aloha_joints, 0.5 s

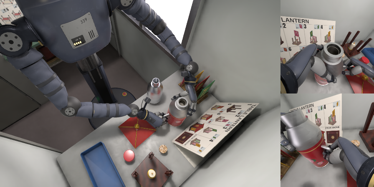R joints 34 1 -81 57 -19 -18 127, 500 196 113, -1 76 -64, 100 1 0, 0, tips 15 40 124, 23 48 125, 7 49 125, -10 41 60, -22 41 55. L joints 4 38 -10 85 83 -43 2, 525 271 195, 4 -71 -70, -100 -6 1, 96, tips 13 17 121, 23 -106 124, 5 -107 124, -13 -104 122, -27 -100 104. Torso joints 930. Base. Camera 690 -98 1064, -38 24 -89, 58 82 -2
[0.062, 0.668, -0.171, 1.486, 1.455, -0.751, 0.035, 1.00, 0.013, 0.017, 0.121, 0.023, -0.106, 0.124, 0.005, -0.107, 0.124, -0.013, -0.104, 0.122, -0.027, -0.100, 0.104, 0.596, 0.010, -1.406, 1.001, -0.337, -0.309, 2.216, 0.00, 0.015, 0.040, 0.124, 0.023, 0.048, 0.125, 0.007, 0.049, 0.125, -0.010, 0.041, 0.060, -0.022, 0.041, 0.055, 0.930, 0.000, 0.000, 0.000]

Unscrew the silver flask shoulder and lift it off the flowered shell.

[-0.081, 0.568, -0.097, 1.666, 0.936, -0.587, 0.580, 0.98, 0.018, -0.022, 0.124, 0.019, -0.082, 0.127, 0.005, -0.096, 0.126, -0.012, -0.100, 0.123, -0.028, -0.102, 0.104, 0.586, 0.008, -1.396, 1.007, -0.355, -0.313, 2.217, 0.00, 0.015, 0.043, 0.123, 0.023, 0.049, 0.125, 0.006, 0.048, 0.124, -0.010, 0.041, 0.060, -0.021, 0.041, 0.055, 0.929, 0.000, 0.000, -0.001]
